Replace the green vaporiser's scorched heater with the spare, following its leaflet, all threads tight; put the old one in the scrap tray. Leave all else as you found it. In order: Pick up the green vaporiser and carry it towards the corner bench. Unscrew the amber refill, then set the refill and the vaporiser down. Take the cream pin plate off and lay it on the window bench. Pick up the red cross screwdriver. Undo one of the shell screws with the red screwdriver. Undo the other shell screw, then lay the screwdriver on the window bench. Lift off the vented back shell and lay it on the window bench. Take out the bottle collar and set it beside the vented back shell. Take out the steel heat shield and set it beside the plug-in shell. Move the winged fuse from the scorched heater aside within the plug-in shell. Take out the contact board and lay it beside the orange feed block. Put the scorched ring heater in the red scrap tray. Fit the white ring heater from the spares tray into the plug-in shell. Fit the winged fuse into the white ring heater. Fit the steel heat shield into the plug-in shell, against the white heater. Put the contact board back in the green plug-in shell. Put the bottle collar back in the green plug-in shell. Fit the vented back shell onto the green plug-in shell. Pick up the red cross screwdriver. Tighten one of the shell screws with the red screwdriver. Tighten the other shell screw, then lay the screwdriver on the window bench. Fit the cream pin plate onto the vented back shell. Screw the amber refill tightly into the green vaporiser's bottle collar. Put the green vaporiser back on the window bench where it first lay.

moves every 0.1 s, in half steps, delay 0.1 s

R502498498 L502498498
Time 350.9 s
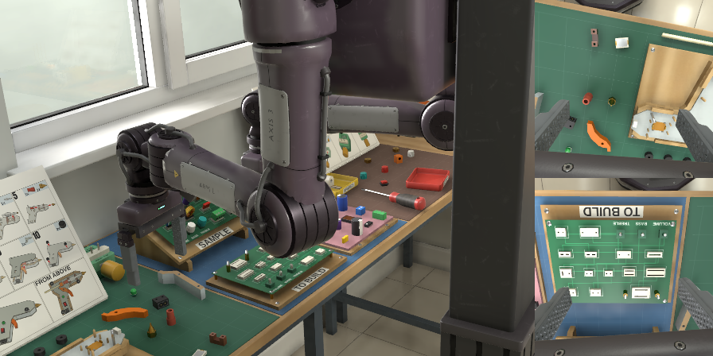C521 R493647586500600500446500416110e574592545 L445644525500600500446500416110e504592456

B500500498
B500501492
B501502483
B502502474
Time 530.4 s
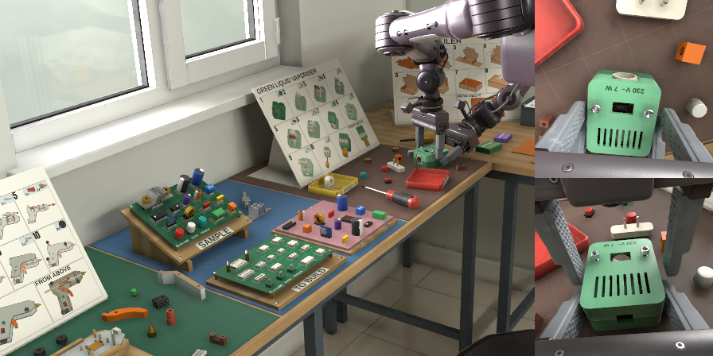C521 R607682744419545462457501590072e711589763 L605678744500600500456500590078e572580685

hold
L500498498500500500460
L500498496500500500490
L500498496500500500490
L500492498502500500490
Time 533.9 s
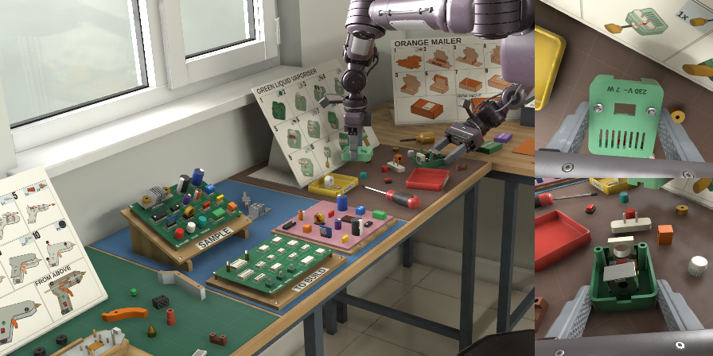C521 R611682746419545462458501591065e713588763 L551676737500600500531500595065e556567673

L502540498
L500528498500502500511
L500516496
hold
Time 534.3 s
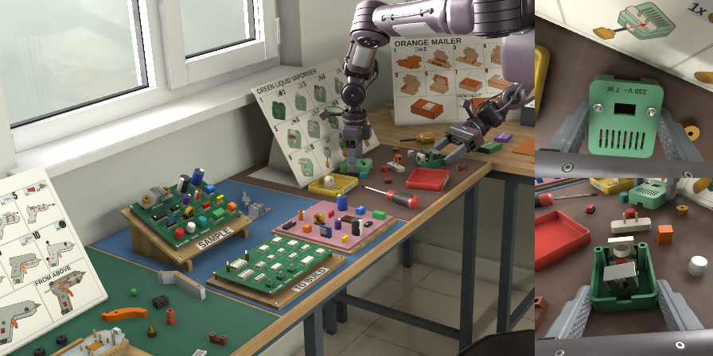C521 R611682746419545462458501591065e713588763 L551682737500600500535500594065e558571675

hold
hold
hold
hold
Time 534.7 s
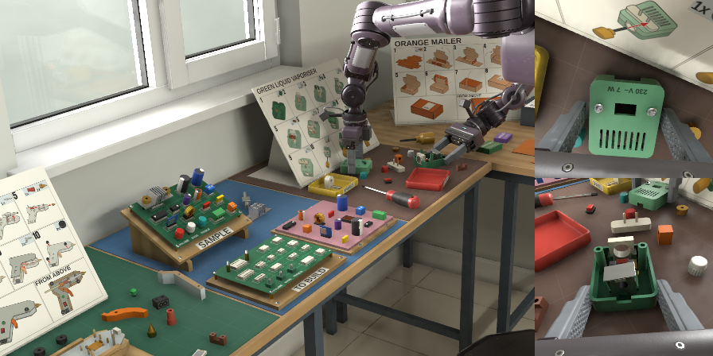C521 R611682746419545462458501591065e713588763 L551683737500600500534500594076e558571675

hold
L500472498
L502446498500498500464
L512440499500490500500
L526450498500480500500
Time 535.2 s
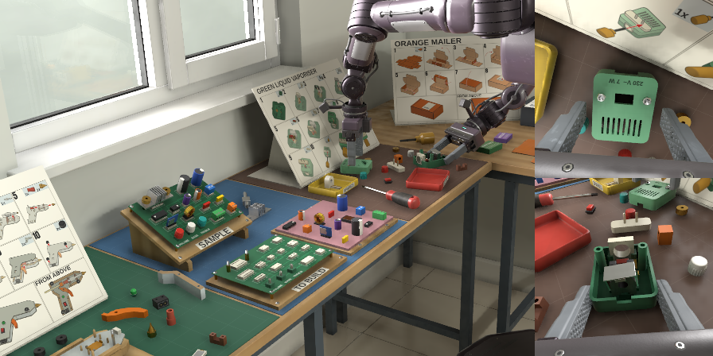C521 R611682746419545462458501591065e713588763 L553674737500600500531500595076e555566673

L558466500500468500500
L588480503500460500500
L602488504500458500500
L604492504500458500500
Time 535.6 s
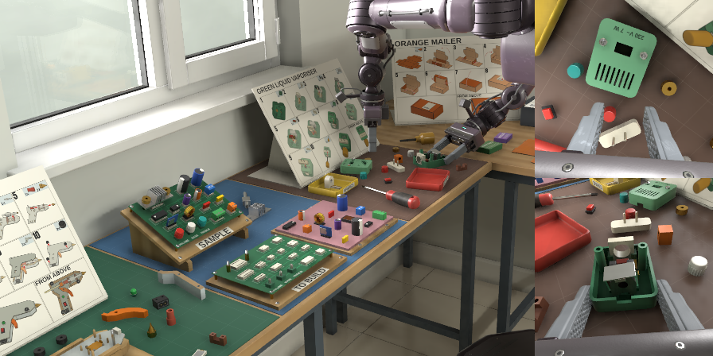C521 R611682746419545462458501591065e713588763 L570668738499600500503500600040e556566673

L604494504500458498500e526516528
L600494504500460498500e530514530
L592498503500464500500
L576506502500466500500
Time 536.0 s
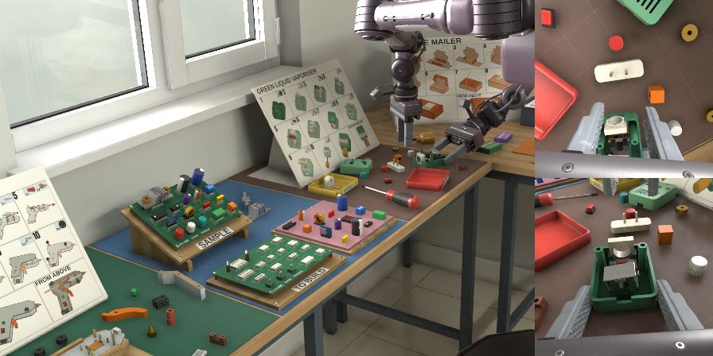C521 R611682746419545462458501591065e713588763 L592668740500600500473500596040e561569679

L548524502500472500500
L520538500500480498500
L506538496500488498500
L500530498500496500460
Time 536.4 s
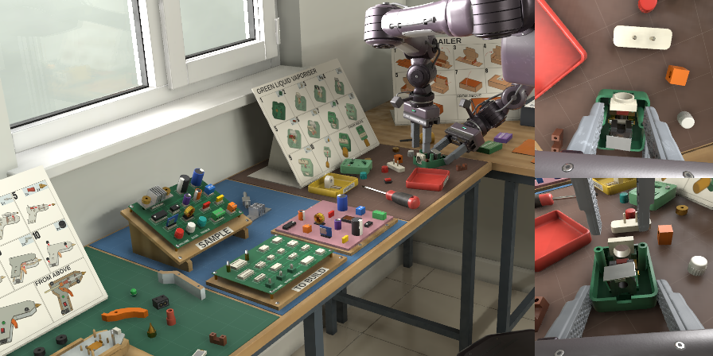C521 R611682746419545462458501591065e713588763 L599675740500600500458500591040e566575681

L498516498
hold
hold
hold
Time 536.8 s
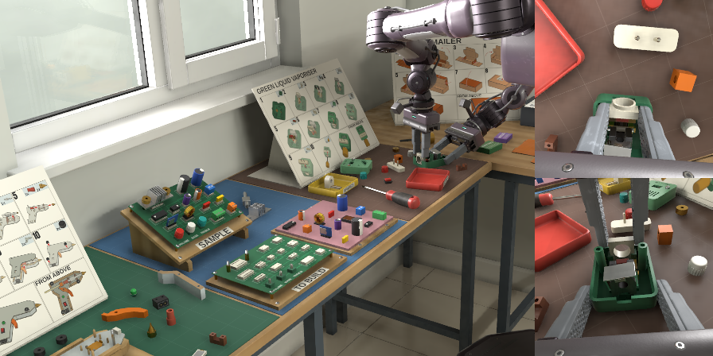C521 R611682746419545462458501591065e713588763 L598677740500600500458500591029e566576681

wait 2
L500492498
L500484498
L500472498
L500464496
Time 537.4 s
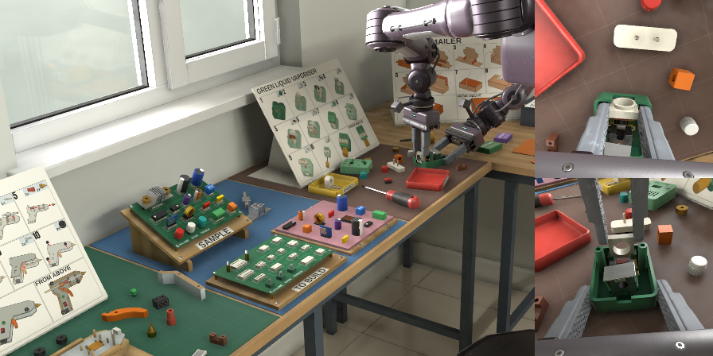C521 R611682746419545462458501591065e713588763 L598675740500600500458500591029e565575681

L500464496
L500468498
L500482498
hold
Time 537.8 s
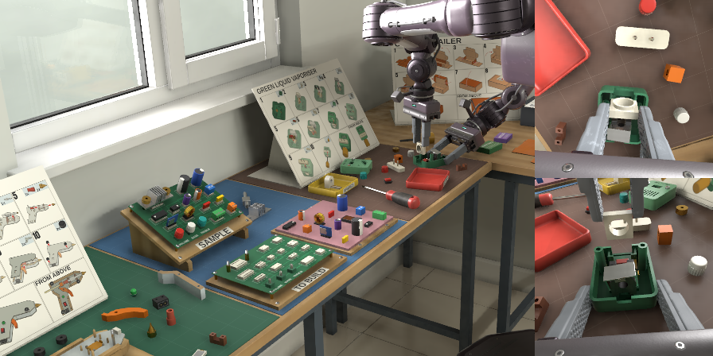C521 R611682746419545462458501591065e713588763 L599667740500600500458500591029e564572681

hold
L490478495500512500500
L479462492500524500500
L451472486500534500500e477468484
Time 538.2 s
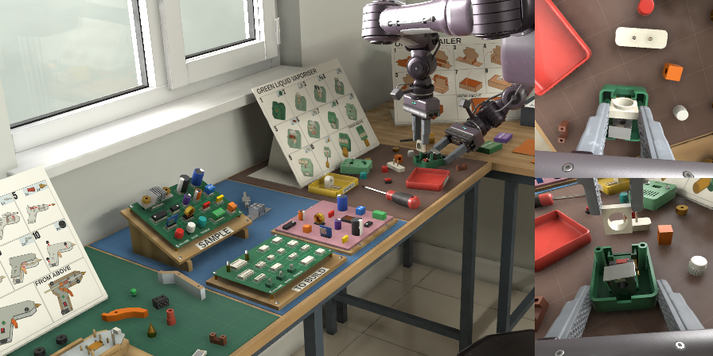C521 R611682746419545462458501591065e713588763 L597664740500600500464500593029e562569680

L427494480500542500500e468472470
L413504479500546498500
L411508479500548498500
L413508479502546500500
